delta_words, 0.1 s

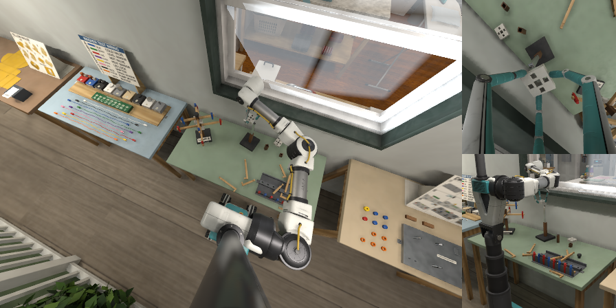R 126 850 604, 6 99 9, -99 6 9, 59, tips 0 -37 199, 28 16 198, -33 19 199. Base. Camera 1180, 0 92 38, 100 0 0

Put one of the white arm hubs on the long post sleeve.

R right 4 down 1 near 2 close 15t500511498i497497499m512488497
